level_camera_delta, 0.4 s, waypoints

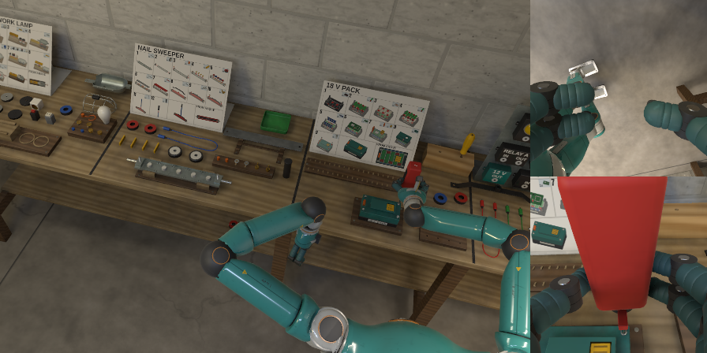R 579 1275 1085, 20 39 90, 98 -1 -22, 35, tips 0 -26 145, 12 26 146, -12 27 146. L 198 1314 806, 0 100 0, 56 0 83, 33, tips 0 26 129, 12 -24 131, -12 -24 131. Base. Camera 1485, 5 76 65, 100 -6 0

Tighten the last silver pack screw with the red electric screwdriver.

R501496500500493501485t500535483i500466485m500468486 L500500500500500500501t500500500i500500500m500500500
